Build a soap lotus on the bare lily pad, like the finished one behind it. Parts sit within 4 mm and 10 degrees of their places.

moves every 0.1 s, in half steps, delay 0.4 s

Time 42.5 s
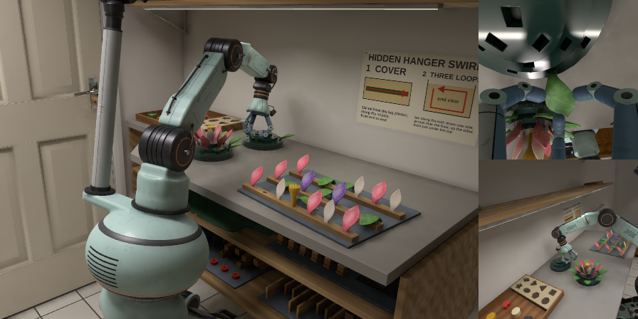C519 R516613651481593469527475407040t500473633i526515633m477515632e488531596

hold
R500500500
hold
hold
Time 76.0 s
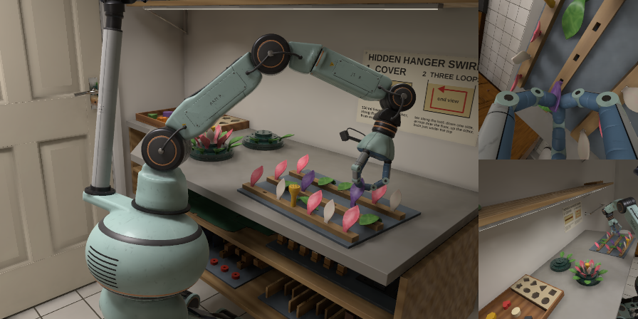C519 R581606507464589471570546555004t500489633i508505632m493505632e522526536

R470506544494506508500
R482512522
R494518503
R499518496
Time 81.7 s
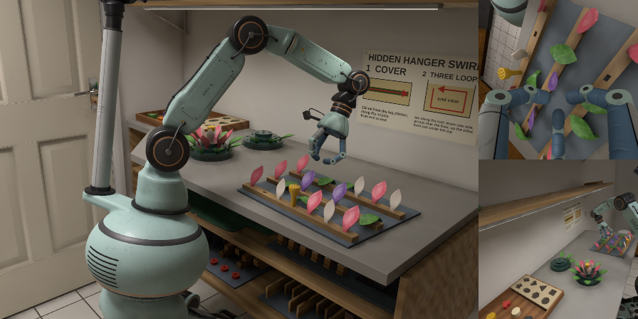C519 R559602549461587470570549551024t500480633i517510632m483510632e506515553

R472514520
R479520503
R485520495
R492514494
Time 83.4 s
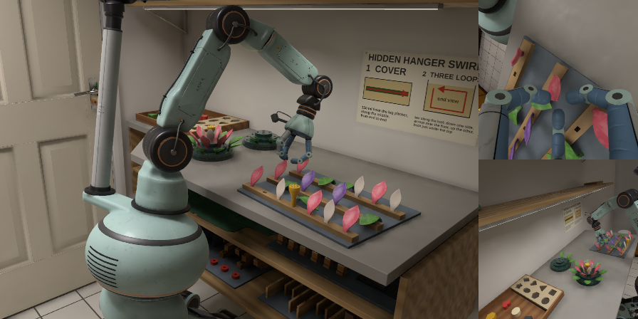C519 R539610565464589471570546554024t500480633i517510632m483510632e492508558

hold
R500500500
Rt500505500i496498500m504498500
Rt500506500m504497500
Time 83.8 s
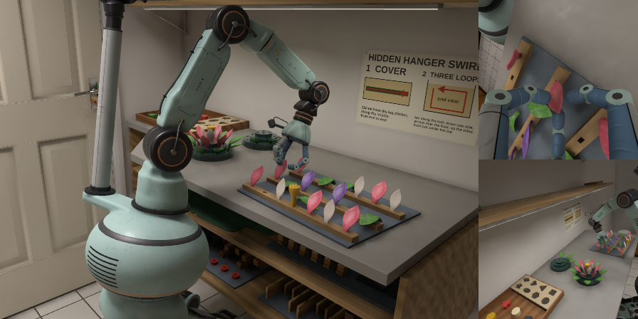C519 R537613564464589471570546554024t500480633i517510632m483510632e492508558

Ri496498500m504497500
Rt500504500i496498500m504497500
Rt500504500i496498500m504498500
Rt500504500i496498500m504498500
Rt500504500i496498500m504498500
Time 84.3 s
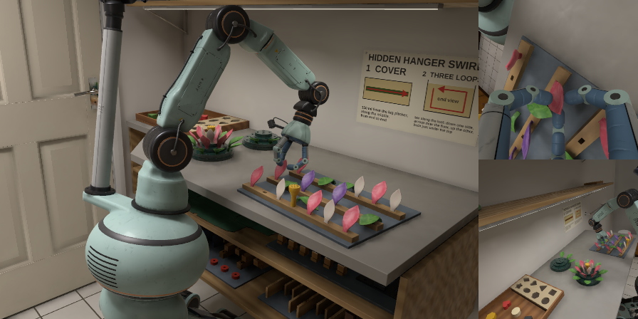C519 R537613564464589471570546554016t500485633i514508632m486508633e492508558

Rt500499500i498499500m500499500
Rt500502498i498498498m503498497
Rt500504496i496497496m505496495
Rm505497496
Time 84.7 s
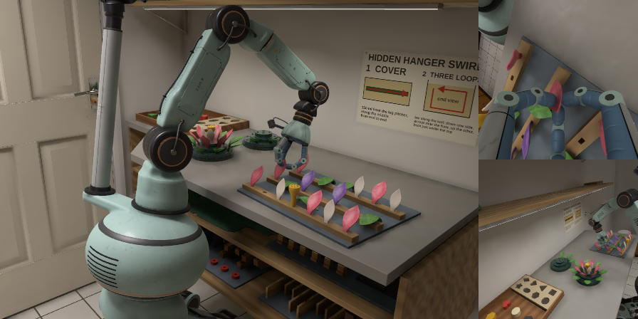C519 R537613564464589471570546554008t500489633i511506633m490506633e492508558

R500498500t500505497
R501494501
R501488501m503496498
R501482501i497496498
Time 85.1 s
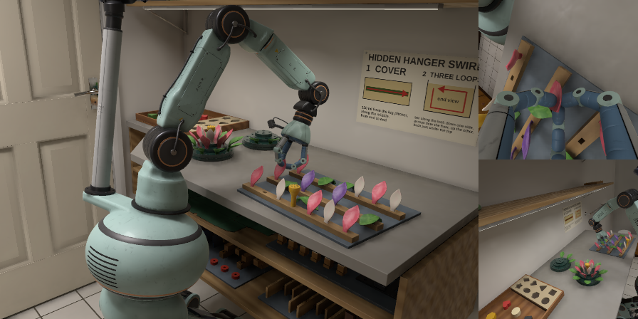C519 R537613564464589471570546554005t500489632i509506632m492506632e492508558

R500476500
R500476500
R500486500
hold
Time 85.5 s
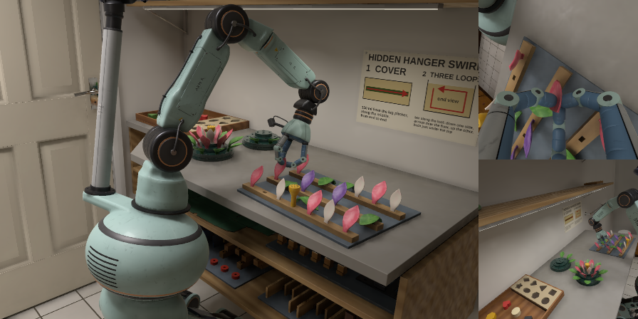C519 R537612564464589471570546554005t500489633i509506632m492506632e492508558

R500498500
hold
Rm501495498
R500490500
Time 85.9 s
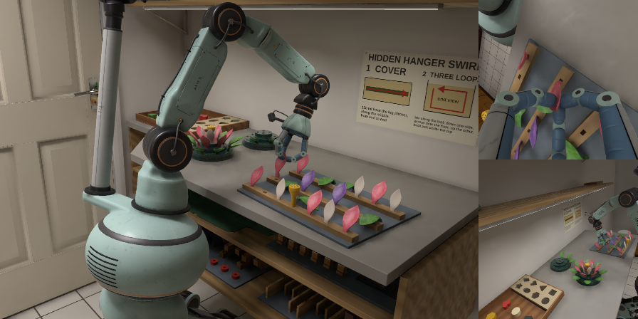C519 R537608564464589471570546554004t500489633i508505632m493505632e490506557

R500476503
R500470511
R499472523499502499500
R500478544500512494500
R499482566500522492500
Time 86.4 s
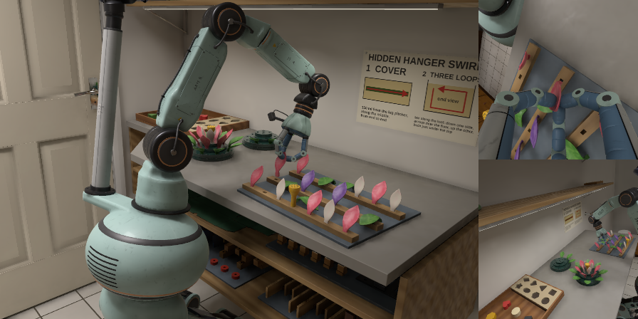C519 R537607564464589471570546554004t500489633i508505632m493505632e489506556

R498488581503536486500i499496498m501495498
R496492588505552482500
R496492585506564480500
R497494579508568482500
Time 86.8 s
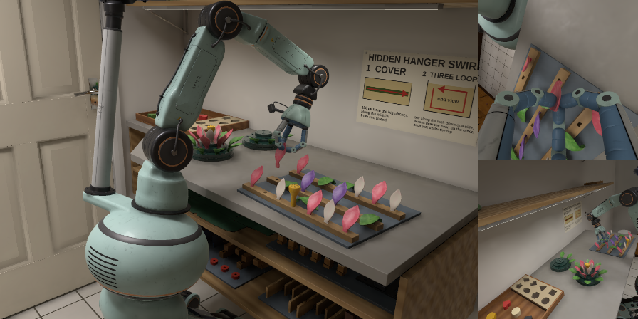C519 R537601569464589473573545551004t500489633i508505632m492505632e487505557

R497494573508570485500
R495496575509572489500
R498496575512570492500
R498496575513570496500
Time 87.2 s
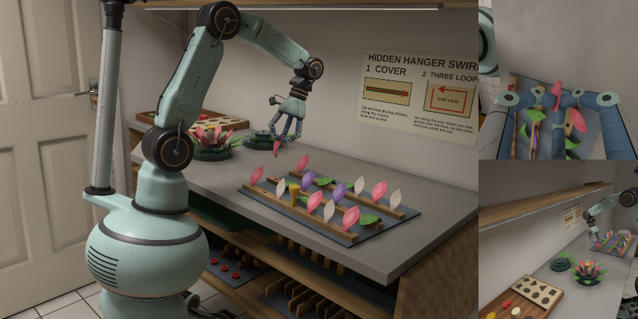C519 R536599588468594487592534522004t500489633i508505632m492505632e485505559

R498496575514572501500
R495496575514572503500
R497496576517572506500
R498496575518570511500
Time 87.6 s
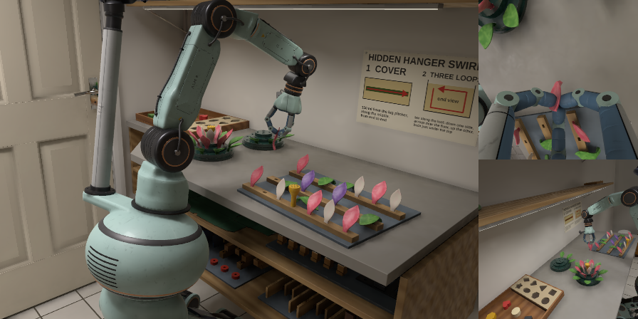C519 R536598605475597507593526474004t500489633i508505632m492505632e482504558

R498496578519568515500
R498496583521566516500
R495498589518558516500
R495502589514546515500
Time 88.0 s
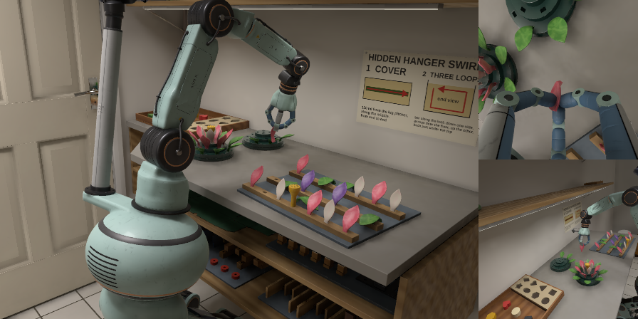C519 R536596624484594531562534429004t500489633i508505632m492505632e480504559

R493508575511528509500
R491516555507514505500
R489524532
R488530516503502500500
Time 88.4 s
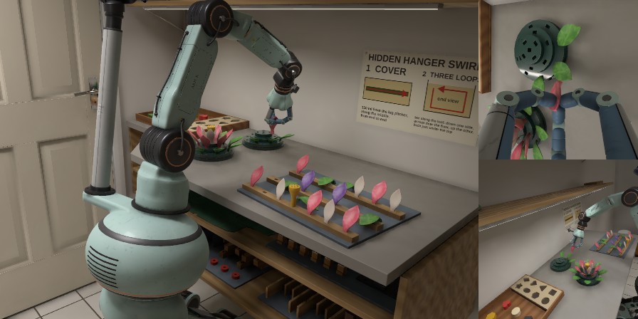C519 R535595641490588546525547415004t500489633i508505632m492505632e480504561

R490526507
R493516504
R496508501500500500500
Rt500506495i499496498m500496498
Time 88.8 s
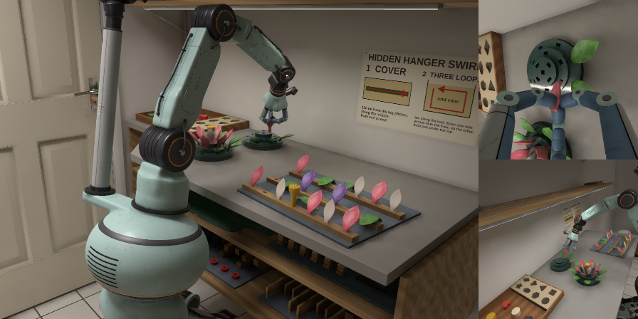C519 R533599654492585552510552415004t500489633i508505632m492505632e483507567

R500500500
hold
hold
R503504500
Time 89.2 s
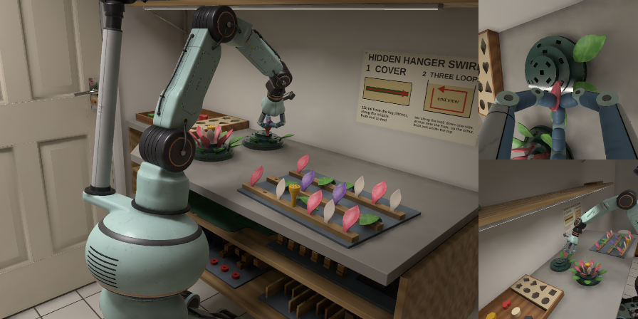C519 R531603655493585552510553416004t500489633i508505632m492505632e483507567

R503508500499498501500
R501508501
R500508503
R497506503
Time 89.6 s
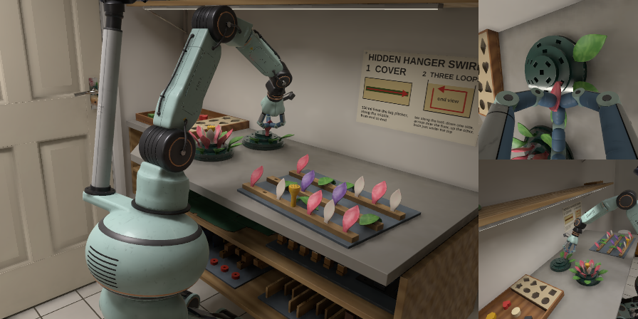C519 R531603655493585552510553416004t500489632i508505632m492505632e483508567

R496506501
R497508500
R499508501
R500508500
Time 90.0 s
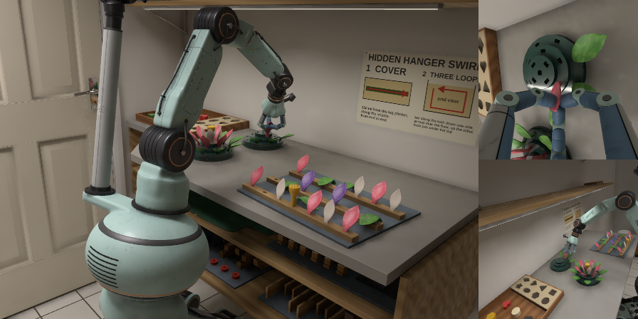C519 R532604655492585552510552415004t500489632i508505632m492505632e484508568

R500510500
R501510499
R500510500
R500510500
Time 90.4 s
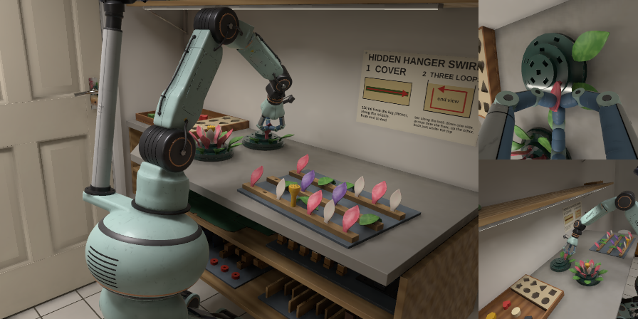C519 R531606656492585552510552415005t500489632i508505632m492505632e484509569

R500510500
hold
R500500500
hold
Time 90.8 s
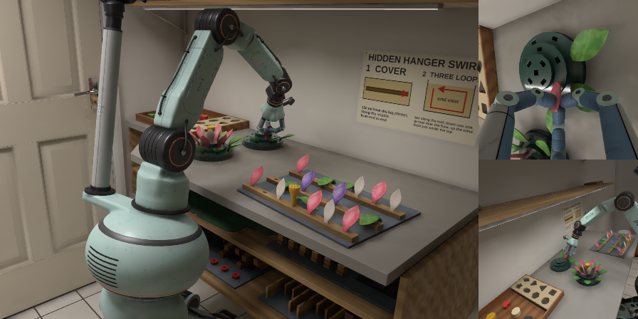C519 R531608656492585552510552415005t500489632i508505632m492505632e485509569

hold
hold
hold
hold
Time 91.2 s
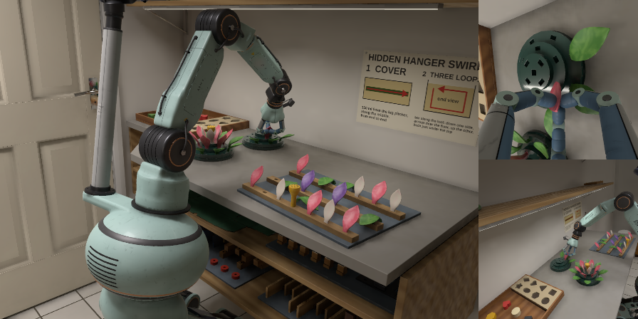C519 R531609655492585552510552415005t500489632i508505632m492505632e485510570

Rt500506496m501496499
Rt500503498i500498499m500498499
Rt500499500i501500500m499500500
Rt500497500i502501500m498501500
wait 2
Ri501501500m498501500
Ri501501500
hold
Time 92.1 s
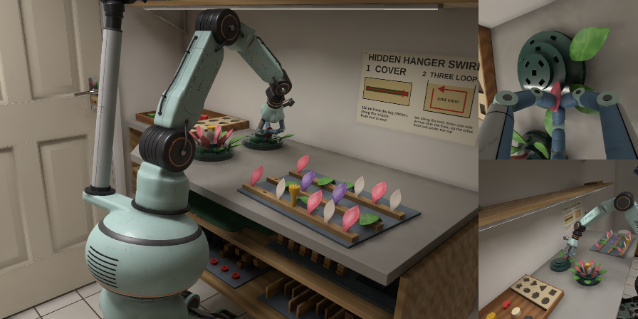C519 R531609656492585552510552415006t500487632i509506632m491506632e485510570

R501498499i501500501m499500501
R502494496
R502488493
R500482489
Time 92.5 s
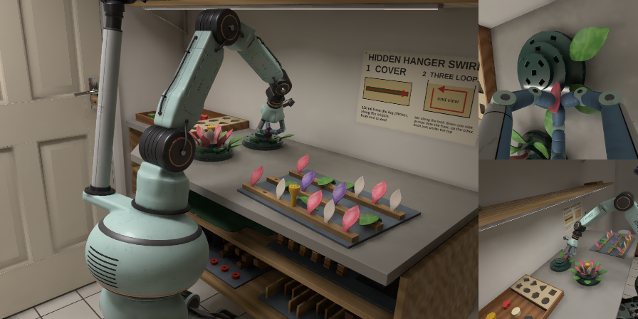C519 R531609656492585552510552415010t500486632i511507632m489507632e485510570

R502476485
R504474483
R508476471500498500500
R515478454t500498501i502501500m498501500
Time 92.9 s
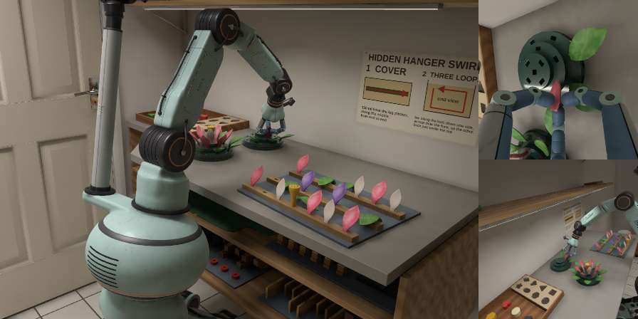C519 R532608655492585552510552415012t500486632i512507633m488507633e485509569

R523486427497496497500t500485502i513507500m487507500
R534494404493494493500t500483501i515509500m485509500
R540500390489490488500t500487500
R543502381486486485500
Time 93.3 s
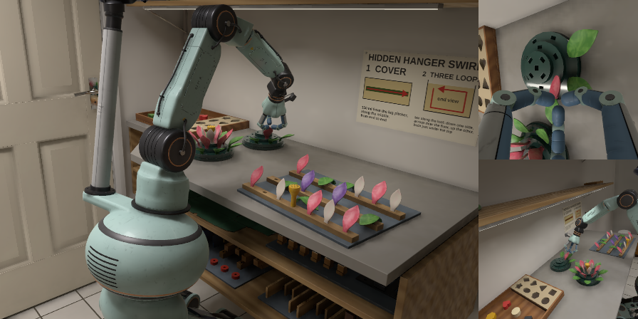C519 R532603650492585552511553416012t500486632i512507633m488507633e483507565

R543504379485486484500
R543506379485484484500
R545506377482484484500t500500499
R545506380481484485500
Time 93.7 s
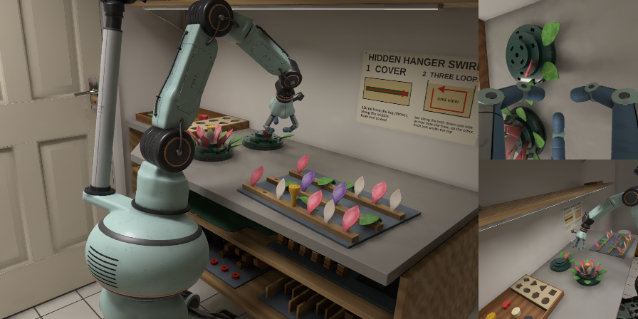C519 R539601631494587548517549414042t500470634i525514633m475515633e480503558

R545506380481482485500
R546506379481482485500
R545506377482484487500
R543506379484484488500
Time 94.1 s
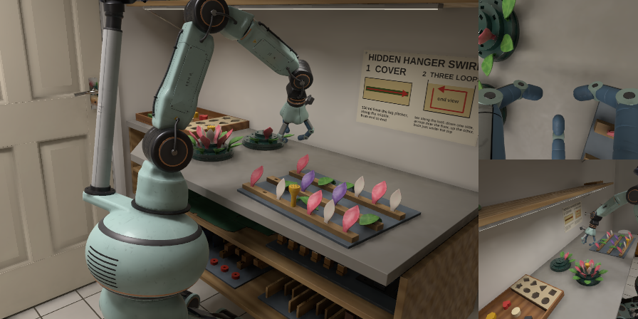C519 R549602604499592539532537413047t500468633i527516633m473516633e478501552

R543508384485486489500
R540510395488490492500
R533514418492494494500
R525518442
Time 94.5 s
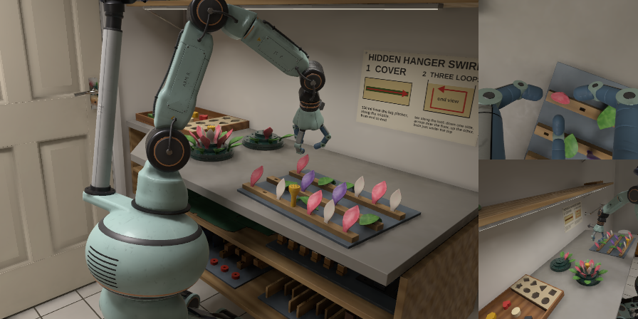C519 R559603574506596526548520415047t500468632i527516633m473516633e480501548

R515524469
R509532489497500500500
R506530500
R503522503
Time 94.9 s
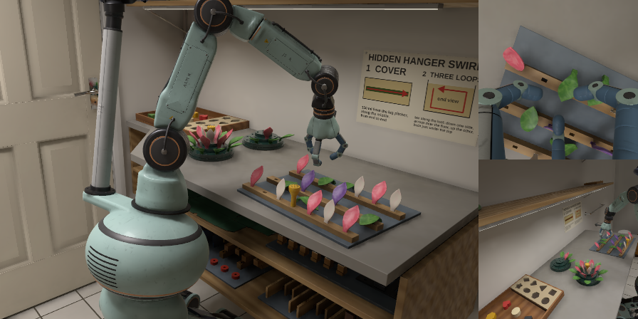C519 R566605555509597521554513417047t500468632i527516633m473516633e484502546

R501510501
hold
hold
R498514504503500497500
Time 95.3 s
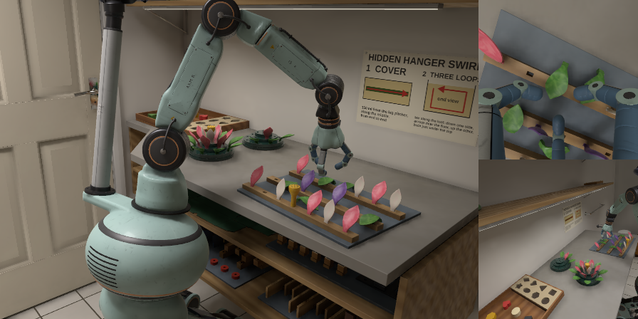C519 R569611551509598519555511417047t500468632i527516633m473516633e489504545

R497528506503500494500
R497530506
R501526507
R503524506
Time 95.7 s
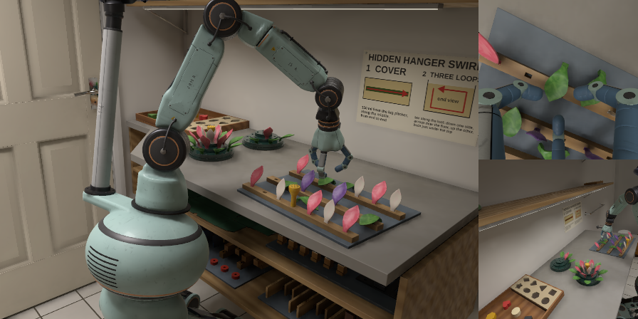C519 R569612551510598519555511417047t500468632i527516633m473516633e490504545

R503518503
R501512501
R501508501
hold
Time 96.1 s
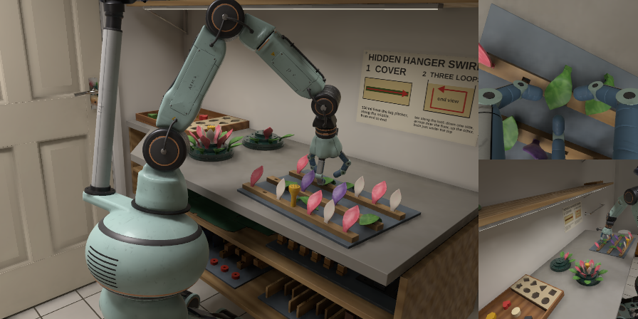C519 R569619552511597520555511417047t500468632i527516633m473516633e493505546

hold
Rt500505500i495497500m505497500
Rt500511500i491494500m509494500
Ri495497500m504497500
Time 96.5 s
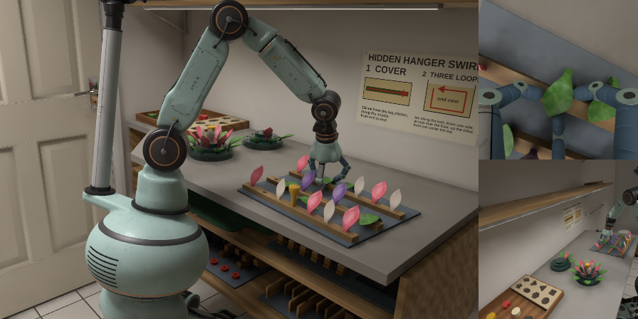C519 R569621553511597520555511417047t500468632i527516633m473516633e494506546

Rt500502499i498499498m501499498
Rt500503497i495497496m504497496
Ri495496496
hold
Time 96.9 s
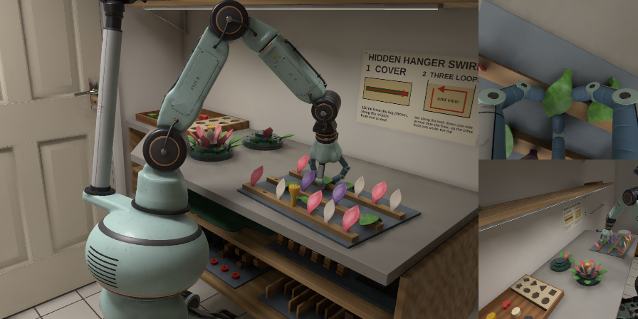C519 R569621553512597520555511417040t500472634i524514634m476514634e494506546

R500496500t500504498
R500492500i496497498m503498499
R500484500
R500478500
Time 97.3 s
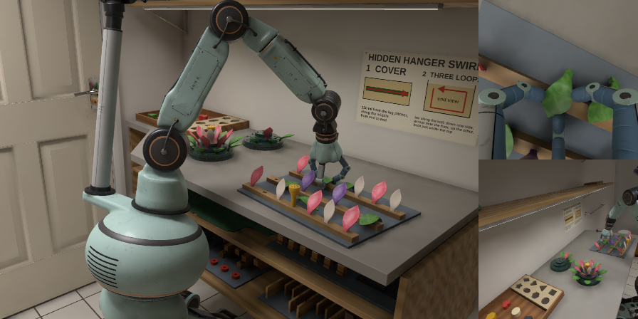C519 R569621553512597520555511417039t500472633i524514633m477514632e494506546

R499472501
R500470500
R500480500
hold
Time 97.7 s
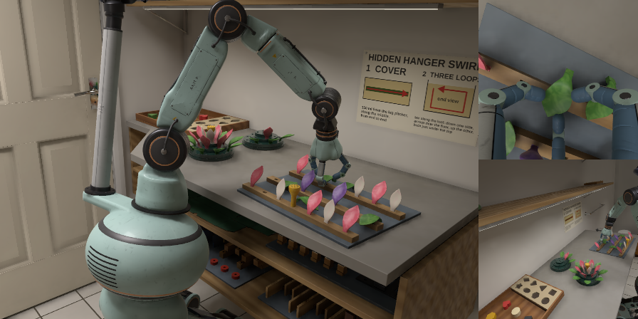C519 R569619553512597520555511417039t500472633i523514633m477514632e493505546

R500498500
hold
R500498500
R500488500t500505497i497496498
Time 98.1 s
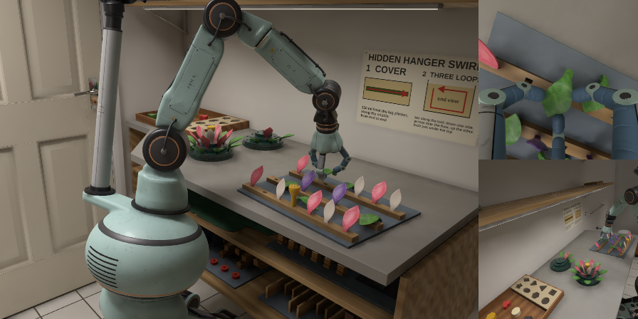C519 R569614553512597520555511417039t500472633i523514633m477514632e490504546

R500476503
R492470512
R483470526501502501500
R471470548500502503500
R460474569498502507500
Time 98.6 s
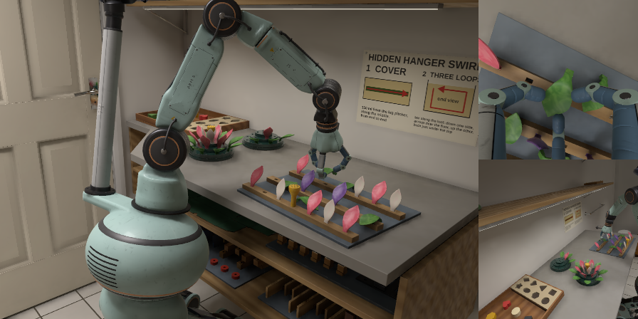C519 R569612553512597520555511417039t500472633i523515633m477514632e488503546

R450478590497506511500
R443482601495508515500
R440484607495510518500
R440486607495510518500
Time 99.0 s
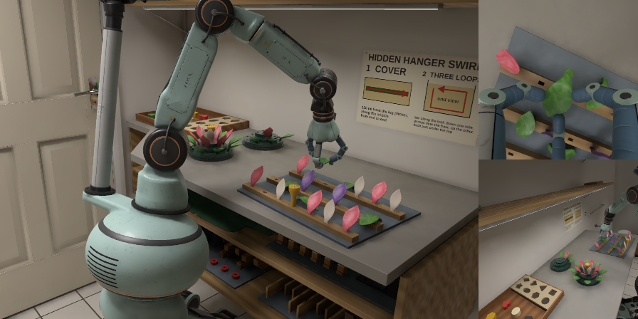C519 R565606559511597520554511417039t500472633i524515633m477514632e483501547

R440488609495510518500
R440490609494510520500
R439492611495510521500
R439494611495510521500
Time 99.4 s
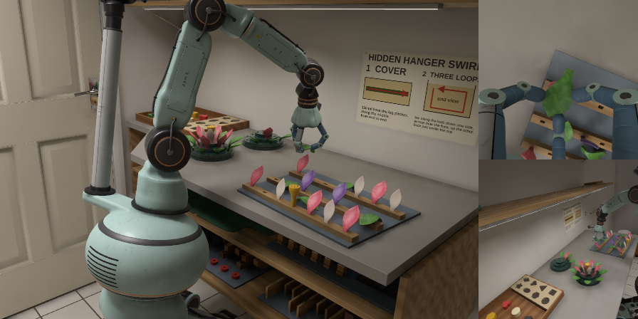C519 R553602580502599516548513413039t500472633i524515633m477514632e477500550

R439496611494510520500
R439498611494510520500
R439502611494510520500
R440504609492510518500i497495498m502497500
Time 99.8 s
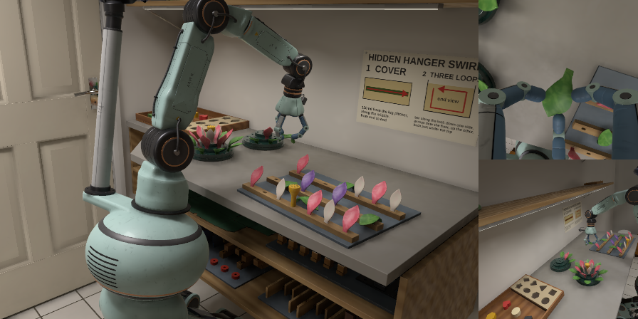C519 R540599604489599511539515409039t500472633i524515633m477514632e478502556

R439506611491510519500
R440506609492510518500
R443510604494508514500
R445514597497506511500
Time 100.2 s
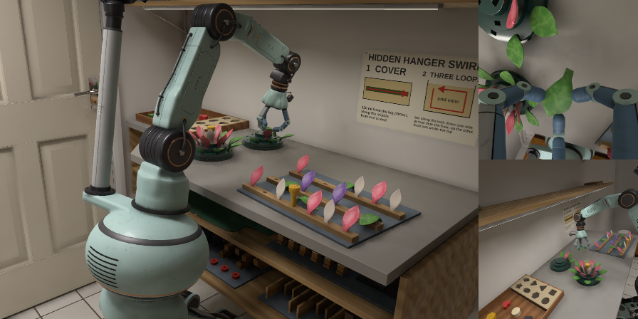C519 R526599628477597507530514406039t500472633i524515633m477514632e483507566

R457518577498504507500
R471520554
R483526532501502501500
R492532515
